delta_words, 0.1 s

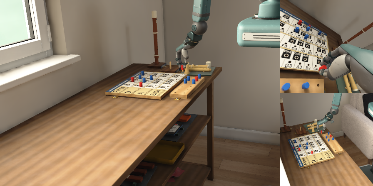R 195 446 1788, 0 100 0, -57 0 82, 8, tips 15 34 124, 24 56 125, 6 56 125. Base. Camera 1318, -2 31 95, 100 7 0

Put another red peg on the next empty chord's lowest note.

R left 53 up 1 near 4 ccw 5 close 8t501510497i498494498m500496498 B500500500
